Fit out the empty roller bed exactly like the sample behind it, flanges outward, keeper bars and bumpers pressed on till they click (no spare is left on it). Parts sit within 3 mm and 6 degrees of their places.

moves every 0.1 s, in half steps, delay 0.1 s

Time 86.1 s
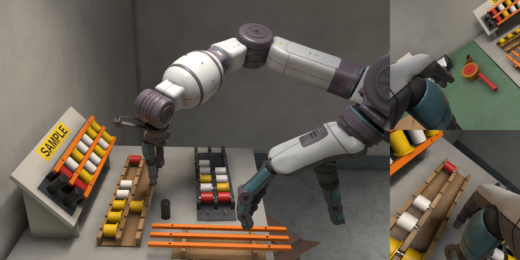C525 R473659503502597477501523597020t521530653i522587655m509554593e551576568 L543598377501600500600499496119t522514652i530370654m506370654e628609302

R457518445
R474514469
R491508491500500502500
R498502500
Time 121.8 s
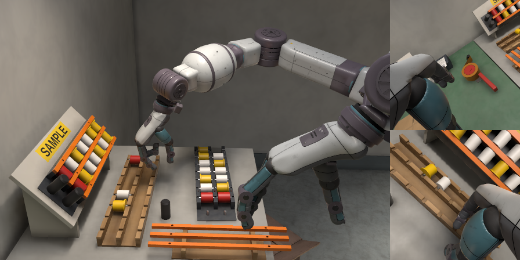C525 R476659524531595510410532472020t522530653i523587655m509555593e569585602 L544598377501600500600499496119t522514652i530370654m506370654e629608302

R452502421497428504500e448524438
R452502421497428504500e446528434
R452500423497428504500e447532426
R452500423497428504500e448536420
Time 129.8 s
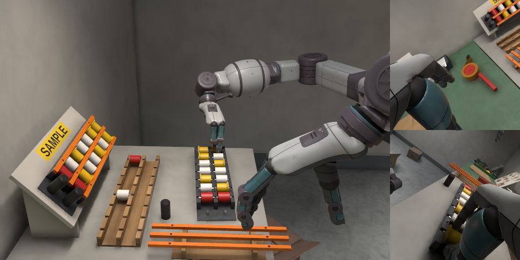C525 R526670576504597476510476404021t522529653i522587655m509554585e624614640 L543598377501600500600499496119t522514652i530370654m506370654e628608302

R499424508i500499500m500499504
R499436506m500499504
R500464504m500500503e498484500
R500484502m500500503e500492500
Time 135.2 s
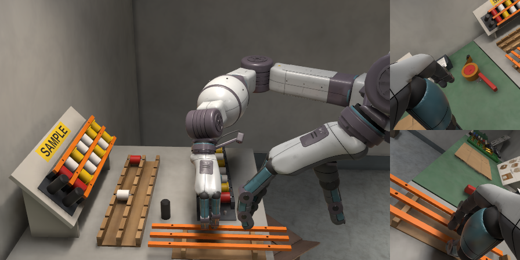C525 R516667463501600497494497400019t522538653i533578655m509578655e560607594 L543598377501600500600499496119t522514652i530370654m506370654e629608302

R500522500t500504500i500494500m500495500
R500510500t500504500m500495500
Rt500504500i500494499m500496500
Rt500504500i500494500m500495500
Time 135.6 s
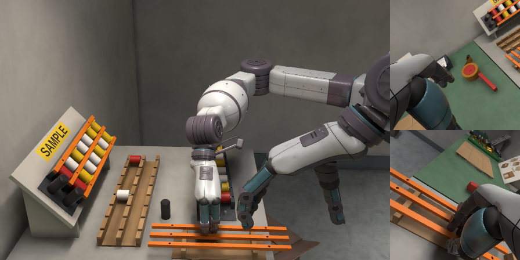C525 R516670463500600496494496400010t522542653i533572655m509573654e560609594 L544598377501600500600499496119t522514652i530370654m506370654e629608302

Rt500499500i500499500m501500500
Rt500505499i500498499m500499499
Rt501510497i499496498m499497498
Rt501514495i499494497m499494497
Rt501513496
Rt501513496i499493497m500493497
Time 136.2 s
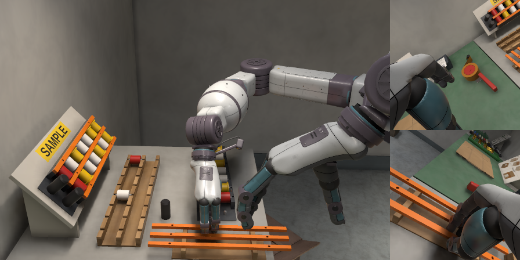C525 R516670463500600496494496400007t522544653i534571654m509572654e560609594 L543598377501600500600499496119t522514652i530370654m506370654e629608302

R500498500i499493498
R500488500
R500470500m499494498e500478500
R500440502500502500500e502462504
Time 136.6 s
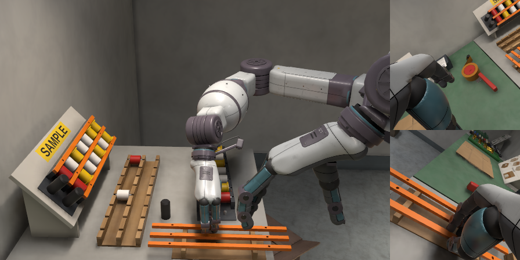C525 R516669463500600496494496400007t522544653i534571654m509571654e560608594 L543598377501600500600499496119t522514652i530370654m506370654e629608302

R499418506500504500500e507454509
R497426529500516500500
R495452555500530500500
R492480584500544500500
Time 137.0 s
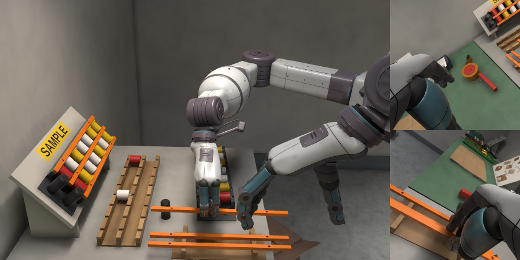C525 R515655466500600497486497401007t522544653i534571654m509571654e565599599 L543598377501600500600499496119t522514652i530370654m506370654e629608302

R490492602500552500500e572474582
R489498610500558500500e578474579
R489500610500558500500e579480573
R489498610500558500500
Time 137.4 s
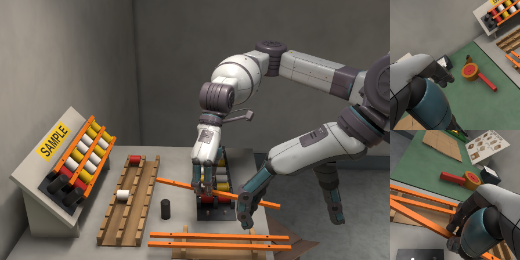C525 R513653487499600497451497413007t522544653i534571654m509571654e580594615 L543598378501600500600499496119t522514652i530370654m506370654e629608302

R489500610500560500500
R489500612502560500500
R487500612502560500500e566502544
R487500610502560500500e561498539
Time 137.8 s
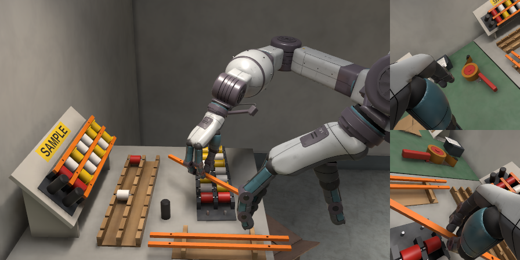C525 R511653510498600497419496441007t522544653i534571654m509571654e596595626 L543598377501600500600499496119t522514652i530370654m506370654e629608302

R489500608502558500500e556502534
R489500608502558500500e552504530
R489508606504556500500e543510525
R490528588504548500500e530512518
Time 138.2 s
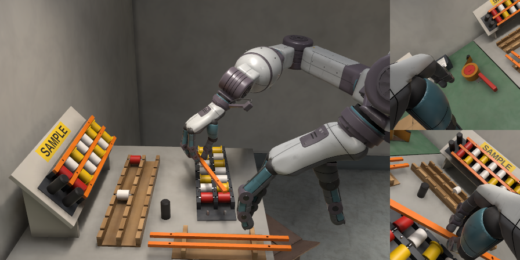C525 R509653532497600498402496479007t522544653i534571654m509571654e607596633 L543598377501600500600499496119t522514652i530370654m506370654e629608302

R492552563504534500500e517518510
R494554533502518500500e507516505
R497544512502508500500
R500524502
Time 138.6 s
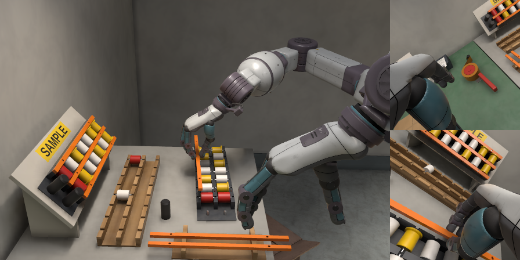C525 R507662544497600499400497500007t522544653i534571654m509571654e609599634 L543598377501600500600499496119t522514652i530370654m506370654e628608302

hold
hold
R498502500500498500500
R494506501498496500500
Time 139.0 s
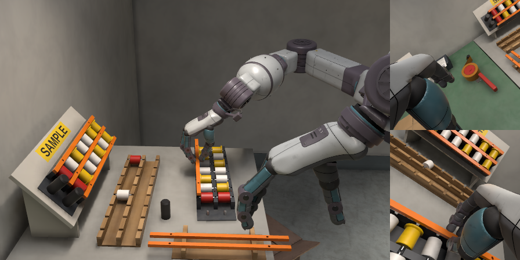C525 R508664544497600500400497501007t522544653i534571654m509571654e609600634 L543598377501600500600499496119t522514652i530370654m506370654e628608302

R496514502
R498520502
R502516500
R502508500
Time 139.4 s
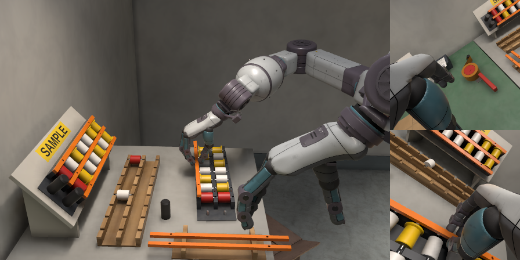C525 R507667544497600499400497499007t522544653i534571654m509571654e609601634 L543598377501600500600499496119t522514652i530370654m506370654e628608302

R504504500
hold
R502504500
R502504500
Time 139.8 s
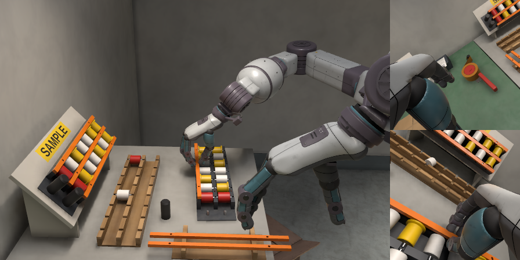C525 R507668544497600499400496499007t522543653i534571654m509571654e610601634 L543598377501600500600499496119t522514652i530370654m506370654e628608302

R502504500
R500502500
hold
Rt502513496i498492497
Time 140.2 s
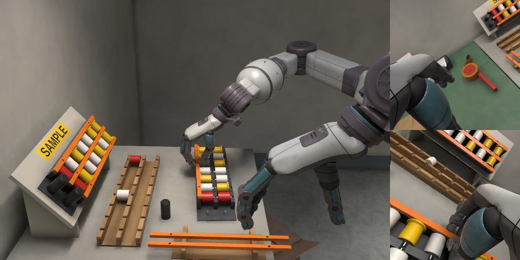C525 R508668544496600499400496499007t522544653i534571654m509571654e610602635 L543598377501600500600499496119t522514652i530370654m506370654e628608302

R500498500
R500492500
R500486500
R500482500
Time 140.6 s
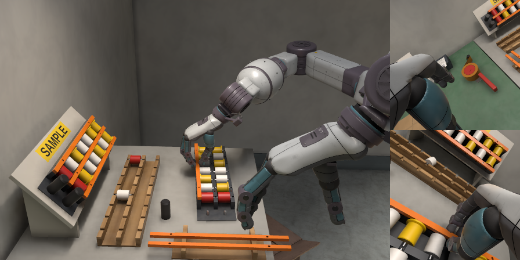C525 R508668544497600499400497499007t522543653i533570654m509571654e610601635 L543598377501600500600499496119t522514652i530370654m506370654e628608302

R500484500
R500490500
R500496500
hold
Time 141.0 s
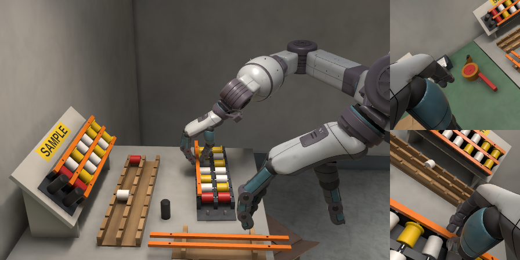C525 R508665544497600499400496499007t522543653i533570654m509571654e610601635 L543598377501600500600499496119t522514652i530370654m506370654e628608302

hold
R496502498502500500500
R494504499
R494510499502500498500
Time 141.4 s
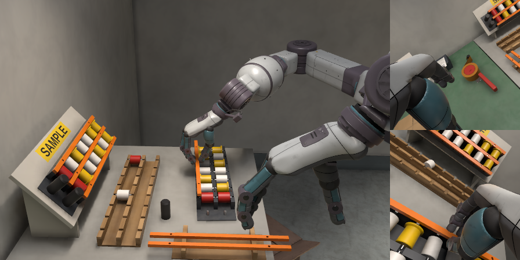C525 R507665544497600500400497499007t522543653i533570654m509571654e609601634 L544598377501600500600499496119t522514652i530370654m506370654e628608302

R498516500
R500514500
R502508500
R504502500
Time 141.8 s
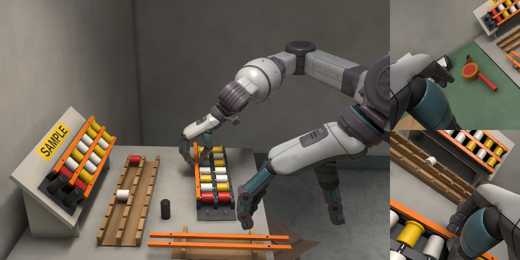C525 R507668544498600500400498499007t522543653i533570654m509571654e608601634 L543598377501600500600499496119t522514652i530370654m506370654e628608302

R504502500
R502504500
R502506500e500494500
hold
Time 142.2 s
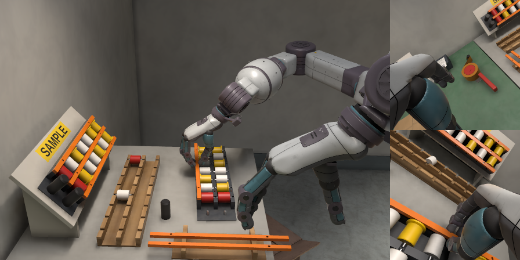C525 R507669544498600500400498499007t522543653i533570654m509571654e609601634 L543598377501600500600499496119t522514652i530370654m506370654e628608302

hold
hold
Rt501510498i499495499m500495498
Rt500503499i500498499m500498499
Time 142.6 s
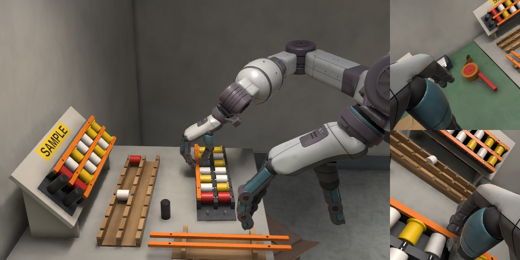C525 R507669544497600500400497499007t522543653i533571654m509571654e609601634 L543598377501600500600499496119t522514652i530370654m506370654e628608302

Rt500499500i500501500m500501500
hold
Ri500501500m500501500
Rt500499500i500501500m500501500
Ri500501500m500502500
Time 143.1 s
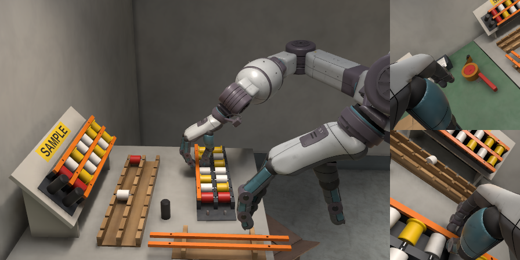C525 R507669544498600500400498499011t522541653i534573655m509573654e609601634 L543598377501600500600499496119t522514652i530370654m506370654e628608302

hold
R500498500i500502500m500502500
R500490500
R500484500i500502500
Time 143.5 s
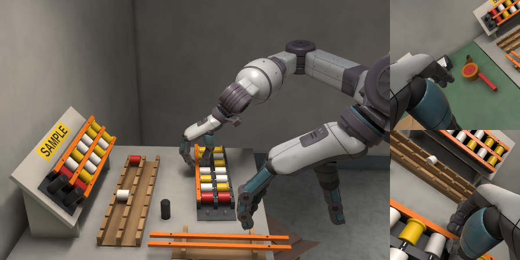C525 R507668544498600500400498499014t521541653i534574655m509575654e609601634 L543598377501600500600499496119t522514652i530370654m506370654e628608302

R500484500
R500488500
R500492500
hold
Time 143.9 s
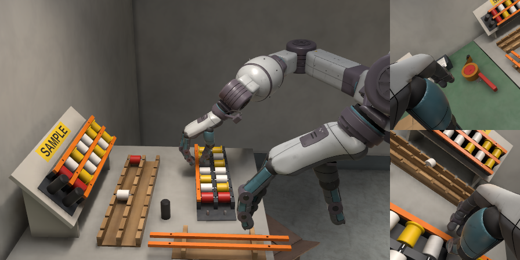C525 R507665544497600500400497499014t522541653i534575655m509575654e609600634 L543598377501600500600499496119t522514652i530370654m506370654e628608302

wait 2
R502502500t500503500i500497500m500497500
R502504500500500498500t500505500i500495500m500495500
R504506502500500496500i500495500m500495500
R504506502499500494500t500504500i500495500m500495500
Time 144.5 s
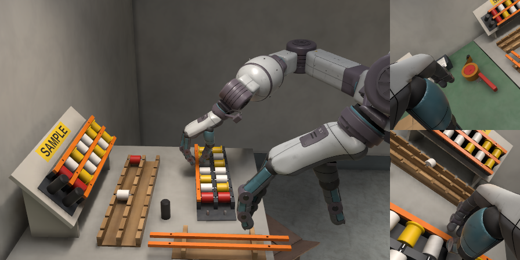C525 R508666544498600500400498499007t522544653i534572655m509572655e609600634 L543598377501600500600499496119t522514652i530370654m506370654e628608302

R504508502t500504500i500495500m500495500
R504510500t500504500i500495500m500495500
R504516500t500504500i500496500m500496500
R506524499t499500500i500498499m500499500
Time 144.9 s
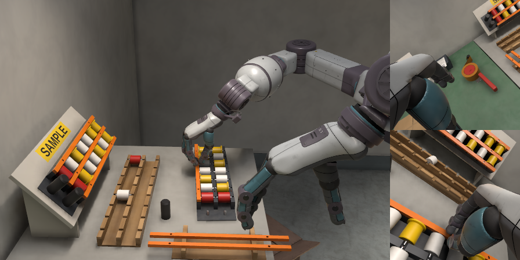C525 R508667544500600500400500499000t522549653i534567655m509566654e609600634 L543598377501600500600499496119t522514652i530370654m506370654e628608302

R508530499t500503499i499497499m500499500
R508534501t500506498i499496498m500498499
R508534501t501507497
Ri499495498m500497500
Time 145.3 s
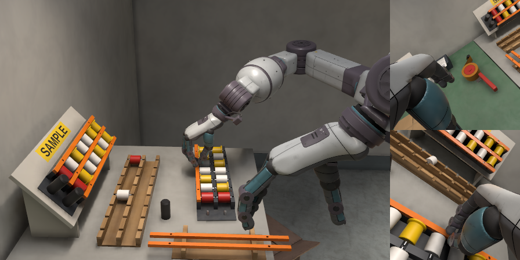C525 R508667544498600500400498499000t522552652i534566655m509565653e609601634 L544598377501600500600499496119t522514652i530370654m506370654e629608302

R508524501t500498500i499498499m500501501
R508514501
R506494499
R502476500t500502500i499496499m500499501e498482498
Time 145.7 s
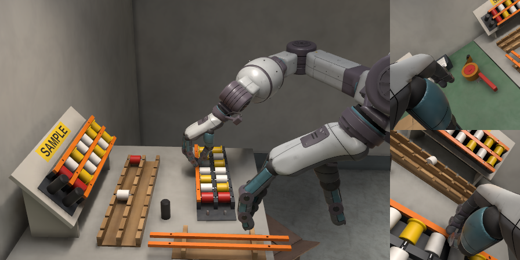C525 R508667544499600500400499499000t522551652i534568655m509565653e609601634 L544598377501600500600499496119t522514652i530370654m506370654e629608302

R500468500t500507498i499492498m499496499
R500472500t501511497i499493498m499495498
Rt501508497i499495498
Rt501500500i500499500m501500500
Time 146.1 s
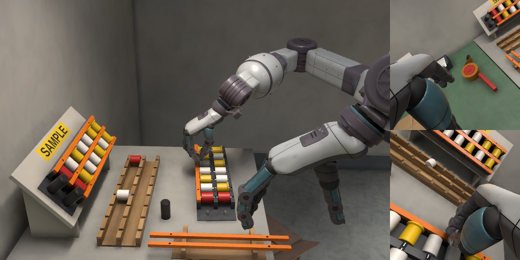C525 R509663544500600500400500499000t522552652i533564654m508564653e609599634 L544598377501600500600499496119t522514652i530370654m506370654e629608302

Rt500499501
R498500500
hold
Rt500502499
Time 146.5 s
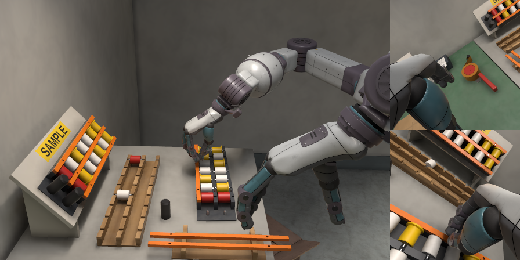C525 R509662544501600500400501499000t522551653i534564655m509564654e609598634 L543598377501600500600499496119t522514652i530370654m506370654e629608302

R502494496500496500500t500501499i500499499m499500500
R501484488500492500500t500495500i500505500m500505501
R502482466500484500500t500489501i500510501m500511501
R506488435500470500500t500488501i500511500m500512501
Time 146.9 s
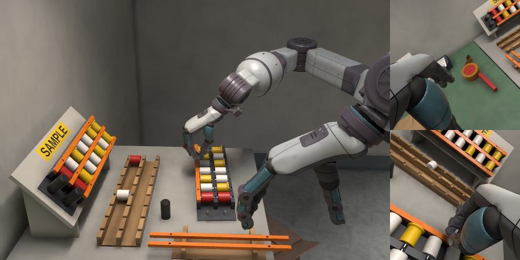C525 R509660542500600500400500495000t522549653i534567654m509567654e608598634 L543598377501600500600499496119t522514652i530370654m506370654e629608302

R509496408500458502500i500509500e459492479
R508500398500452502500e451488474
R509500392498448502500e446490468
R511502392498448500500e443496465
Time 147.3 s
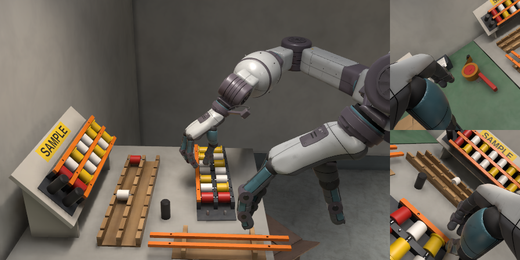C525 R510659524499600501406500466019t522538653i534578655m509577655e598596628 L543598377501600500600499496119t522514652i530370654m506370654e628608302

R511500392498448500500e439496459
R509500392498448500500e436494455
R509500390496448500500e436500451
R509500390496448500500e433500444
